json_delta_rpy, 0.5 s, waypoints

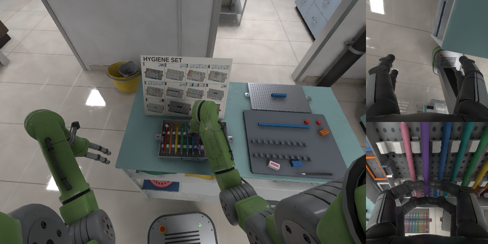R 512 -126 892, 23 -3 -97, 13 99 -1, 4, tips 18 -11 131, 18 10 130, -18 6 129, -18 -5 129. L 382 335 987, 0 0 -100, 0 -100 0, 126, tips 18 74 147, 18 -74 147, -18 -74 147, -18 74 147. Base. Head -6 57. Camera 102 -6 1635, 54 -5 -84, -10 -100 0

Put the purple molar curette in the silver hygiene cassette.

{"right": {"position": {"x": 0.0, "y": 0.0, "z": -10.0}, "rotation": {"roll": 0.1, "pitch": -0.3, "yaw": -0.5}, "grip": 0.05, "thumb": {"thumb_x": 0.0, "thumb_y": -2.0, "thumb_z": 0.0}, "index": {"index_x": 0.0, "index_y": 1.0, "index_z": 0.1}, "middle": {"middle_x": 0.0, "middle_y": 1.0, "middle_z": 0.0}, "ring": {"ring_x": 0.0, "ring_y": -1.0, "ring_z": 0.0}}, "left": {"position": {"x": 0.0, "y": -0.6, "z": 0.2}}, "base": {"forward": 0.1, "left": 0.0, "turn_left": 0.0}}
